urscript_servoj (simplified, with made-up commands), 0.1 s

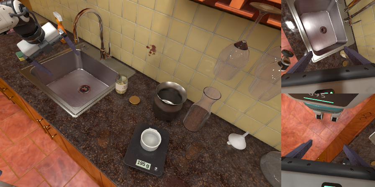R joints 132 4 -85 88 -48 97 -91, 300 54 304, 0 0 -100, 0 100 0, 128. L joints 137 -17 89 125 59 55 29, 236 572 243, 13 42 -90, 63 66 41, 128. Torso joints 369. Camera 565 48 677, 3 69 -73, 99 9 12
right: servoj([2.3040, 0.0662, -1.4898, 1.5391, -0.8374, 1.6960, -1.5893])
right: rq_move(0)
left: servoj([2.3980, -0.2883, 1.5512, 2.1736, 1.0373, 0.9682, 0.5145])
left: rq_move(0)
set_torso([0.369])

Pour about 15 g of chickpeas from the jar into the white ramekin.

left: servoj([2.4715, -0.2577, 1.7131, 2.2499, 1.2928, 0.7336, 0.1178])
